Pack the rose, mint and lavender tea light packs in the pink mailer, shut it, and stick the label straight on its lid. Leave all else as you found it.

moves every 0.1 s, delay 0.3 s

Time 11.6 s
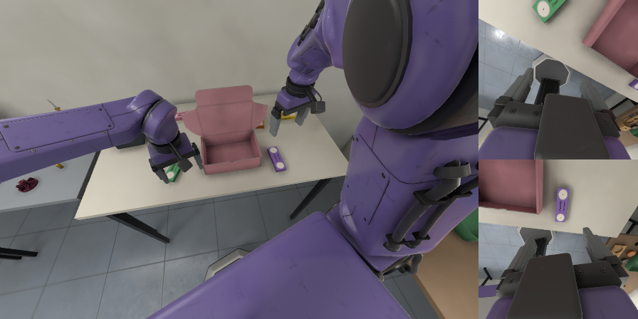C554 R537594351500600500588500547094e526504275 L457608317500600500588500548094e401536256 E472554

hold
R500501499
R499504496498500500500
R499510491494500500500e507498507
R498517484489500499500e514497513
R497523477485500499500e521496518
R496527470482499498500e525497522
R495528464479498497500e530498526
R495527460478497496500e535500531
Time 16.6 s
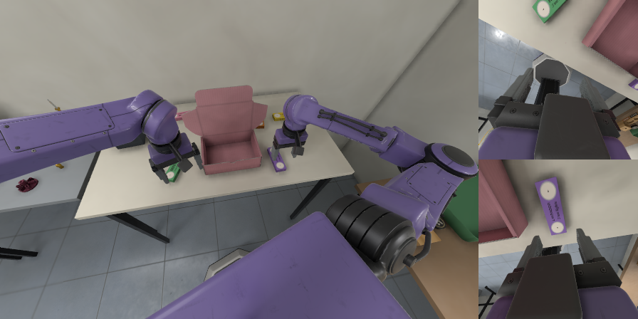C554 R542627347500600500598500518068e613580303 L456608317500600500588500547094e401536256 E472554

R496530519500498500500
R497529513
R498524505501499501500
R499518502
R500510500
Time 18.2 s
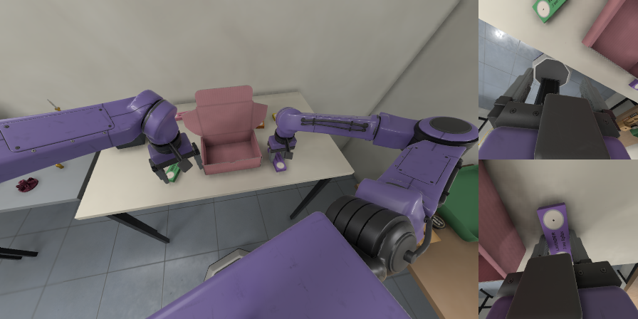C554 R539644356500600500598500521042e608567312 L456608317500600500588500547094e401536256 E472554

R492452501
R481451504
R469458506499501500500
R457470509
R449480511500502500500e453454527
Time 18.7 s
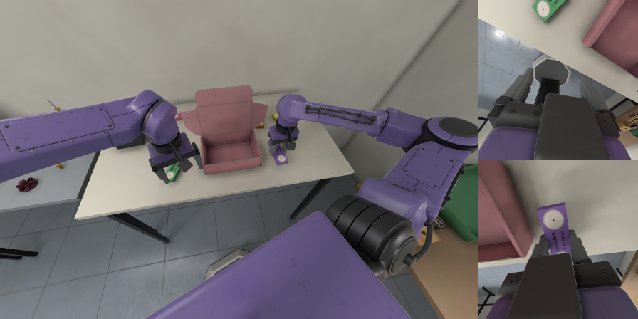C554 R538630356500600501598500521042e608567311 L456608317500600500588500547094e401536256 E472554

R446488512500502500500e449464527
R446492511500502500500e448473524
R453495509
R463496507500501501500
R478497504
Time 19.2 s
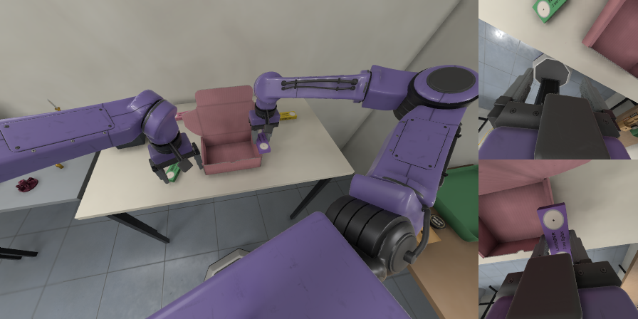C554 R517619361501600500598499519042e592546321 L457608317500600500588500548094e401536256 E472554

hold
R499500501
hold
hold
R499511501
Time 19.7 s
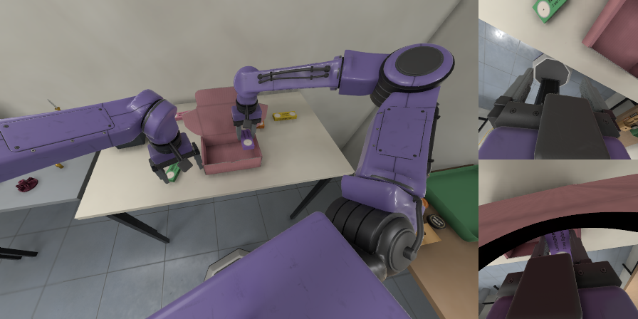C554 R505617363500600500598500517042e577540327 L457607317500600500588500547094e401536256 E472554

R499523501
R500539502e495516510
R500547502
R500549501
R500544500
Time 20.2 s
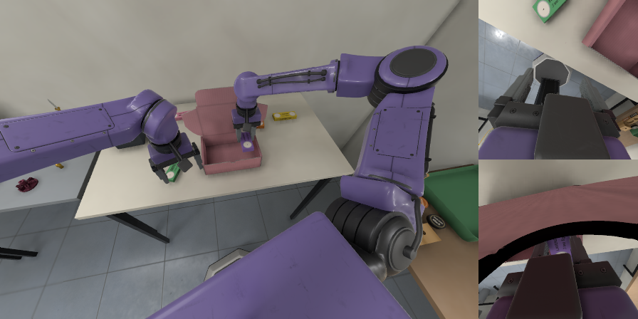C554 R505622364500600499598500517042e576541328 L457607317500600500588500547094e401536256 E472554

R500533500
R500522500
R500511500
hold
hold
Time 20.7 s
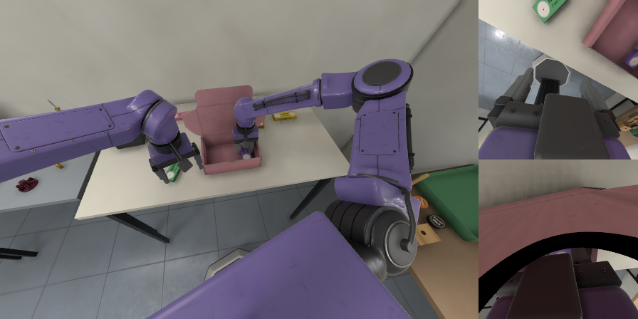C554 R505642364500600499598500517042e573548332 L457608317500600500588500548094e401536256 E472554

E502499
R500500500 E518495
E548488
E582479
E609472
E619469
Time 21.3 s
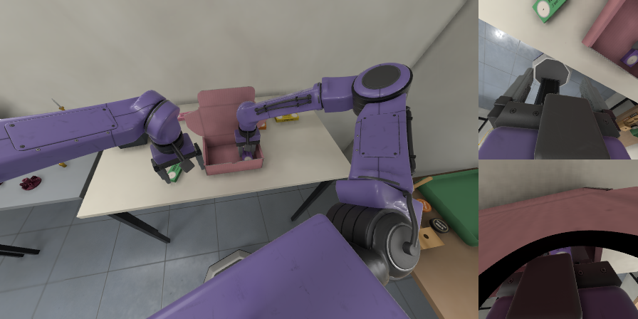C553 R509644364500600500599500514042e575550330 L459608318500600500589500545094e402536259 E474554

E610471
E583478
hold
hold
hold
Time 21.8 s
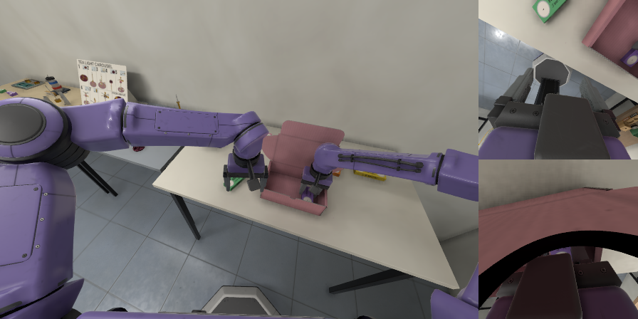C545 R574646338500600500592500462042e614552275 L508610324500600500600500492094e429538303 E504546

hold
hold
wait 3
L501500503502499499500
L502499509504498497500
L503498517508496495500
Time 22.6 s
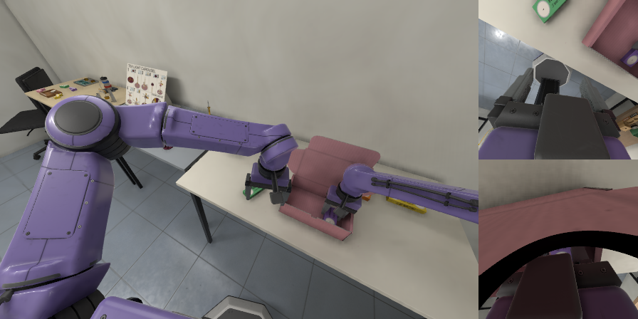C543 R587647328500600500587500451042e618553261 L519611322500600500598500481094e438539311 E511544

L505496525511494493500
L507493532515492490500
L510489538518491486500e488495496
L511483542520490482500e486493494
L513477544521490479500e484493494
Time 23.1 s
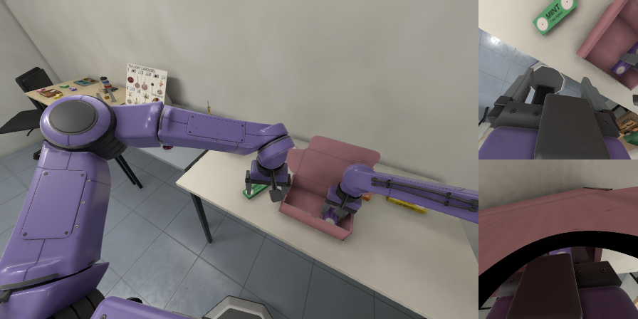C543 R587647328500600500587500451042e618553261 L521610329506599511599495486094e436539310 E511544

Re502503499 L515470544521491476500e482494494
L518462541521494472500e480494493
L519455535520497469500e478495492
L520449526518501466500e476495490
L520446514515505465500e475496490
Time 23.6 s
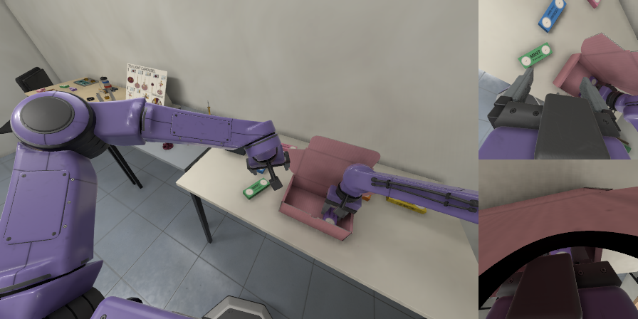C543 R587647328500600500587500451042e619553261 L526601348531585543595468495094e430537308 E511544

L519445499511511466500e474496488
L516448484507517468500e473497488
L512454469502522472500e472498487
L506465455497526478500e472500487
L499477443494530485500
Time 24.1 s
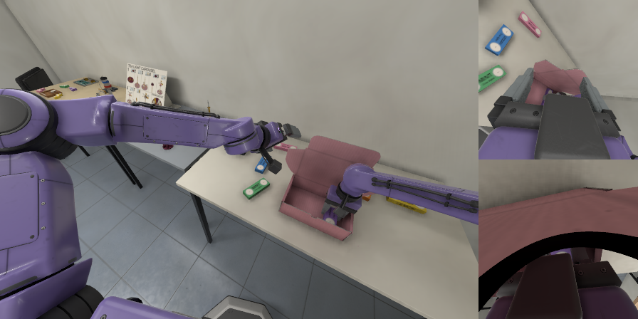C543 R587647328500600500587500451042e619553261 L535577356569546555565427478094e419534304 E511544

L490492436491532493500e472503485
L480505432488532501500e473504485
L470521433487530511500e474504485
L460533437487527518500e476505485
L451542444488523525500e477506485
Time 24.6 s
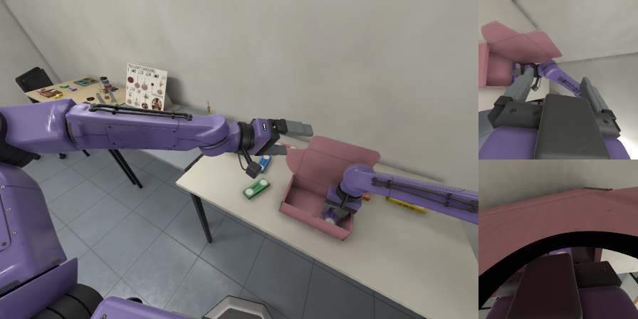C543 R587647328500600500587500451042e619553261 L536565333595525516530411464094e407534298 E511544

L443548453489518531500e479507485
L437551465492513535500e480508486
L433551476496508537500e482508487
L431548487499503538500e484508488
L431543497502498537500e485507488
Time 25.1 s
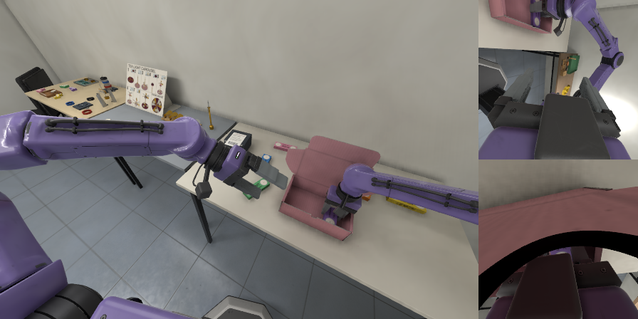C543 R587647328500600500587500451042e619553261 L515582307580555476547418468094e395537290 E511544

L433537505505495535500e487507489
L438530510508493532500e489507491
L443523514510492529500e491507493
L450517516511491526500e492506494
L456511516510491522500e494505494
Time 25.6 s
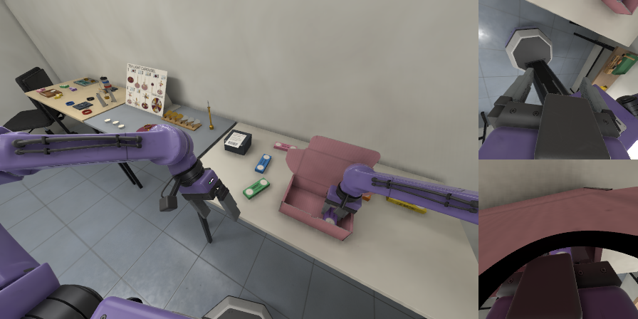C543 R587647328500600500587500451042e619553261 L484602304539589476584455468094e387541284 E511544

L464507515510492518500e495504495
L472504512508493513500e496503496
L480502510507495510500e498501498
L488501506504497506500
L494501503
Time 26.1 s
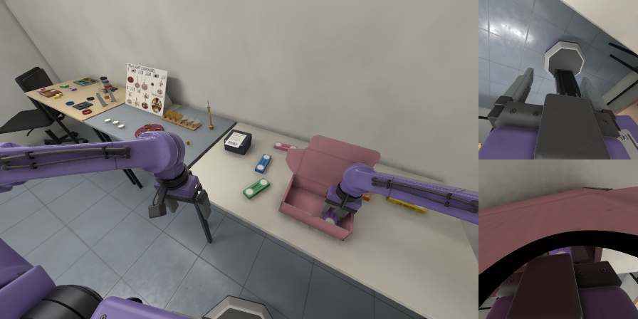C543 R587647328500600500587500451042e619553261 L463608310507600495597492477094e383545281 E511544

hold
hold
hold
R500500500500500500511
hold
hold
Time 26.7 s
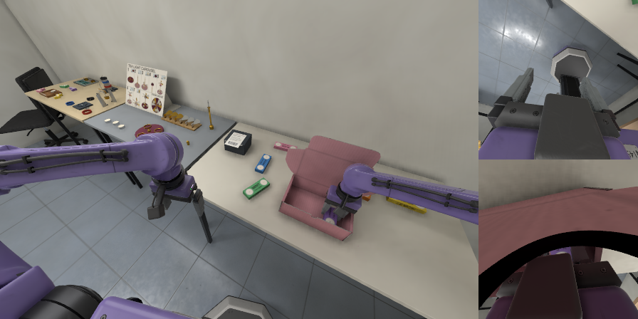C543 R587647328500600500587500451042e619553261 L459609313500600500598500480094e382545280 E511544

hold
R500496500
R500486500
R500473500
R500460500
R500452498e501483485
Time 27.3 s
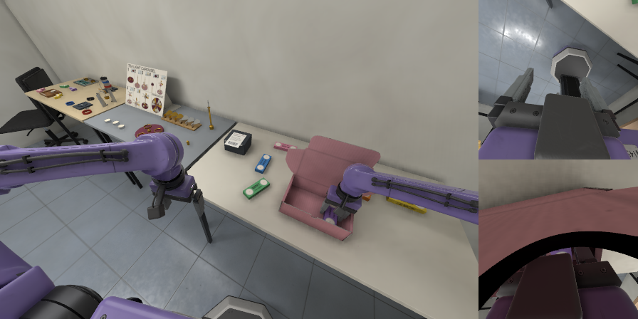C543 R587647328500600500587500451053e619553261 L459609313500600500598500480094e382545280 E511544

R500448496500499499500e502483482
R499451489500496499500e504486479
R498459478500490500500
R498470468500485500500
R498480462499482500500
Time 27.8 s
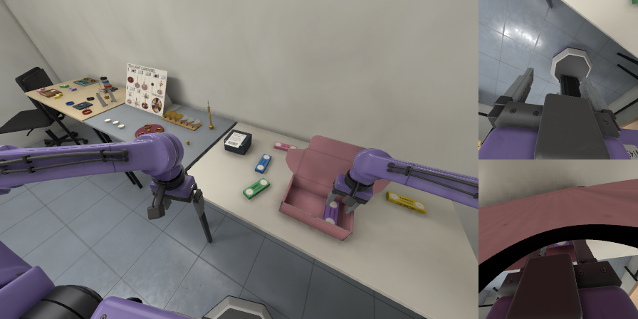C543 R587629328500600500587500451053e619547255 L459609313500600500598500480094e382545280 E511544

R498487462499483500500
R498491467499485500500e513512472
R498494476499489500500
R499497487
hold
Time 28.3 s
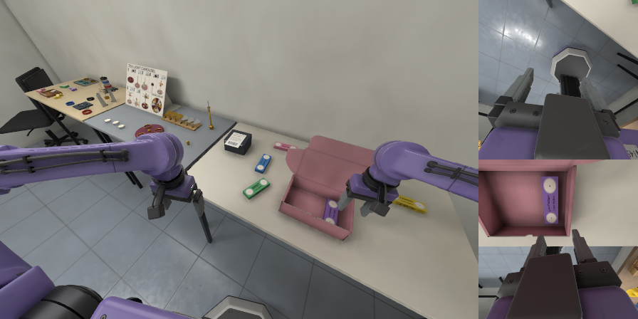C543 R586615314500600501596500471053e624546241 L459609313500600500598500480094e382545280 E511544

hold
hold
hold
B500500498
B499500491
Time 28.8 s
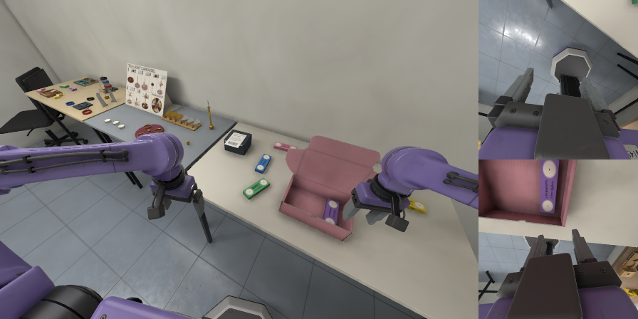C543 R585614308500600500598500480053e627548236 L459609313500600500598500480094e382545280 E511544

B497500479
R501500499 L501499500 B495500465
B493500452
B492500442
R501500499 B490501433
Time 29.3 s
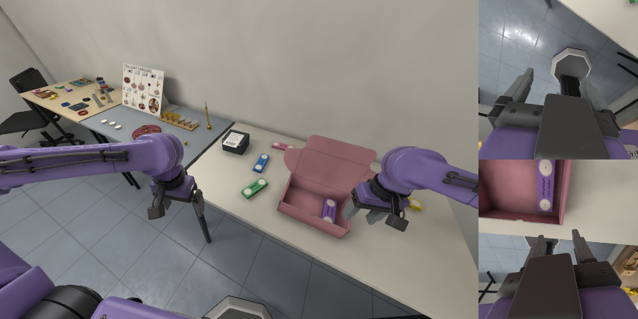C543 R585614308500600500598500480053e627548236 L459609312500600499598499480094e382545280 E511544

B489501427
L500500500 B489501423
L501500499 B489501421
R500500499 B489501420
B489501422
